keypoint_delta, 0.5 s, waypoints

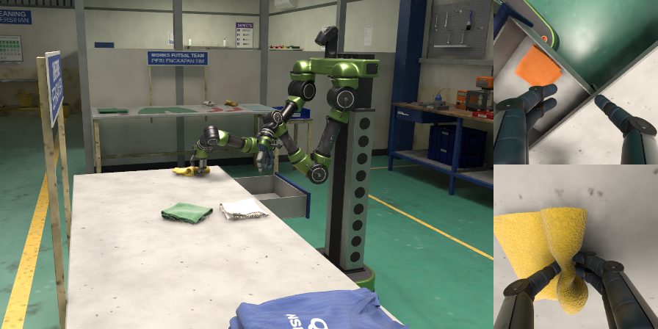R -248 619 2384, -13 98 12, 72 17 -68, 9, tips 0 -24 144, 12 1 145, -12 2 145. L 92 534 2148, 0 100 0, -52 0 -86, 55, tips 0 37 145, 12 -35 146, -12 -36 146. Base. Camera 1441, 0 23 97, 100 -1 0

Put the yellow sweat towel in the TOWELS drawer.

R512382516506504482498499500t500524491i500483490m500482490 L500500500497500496502500504t500500500i500499500m500500500 B500500500
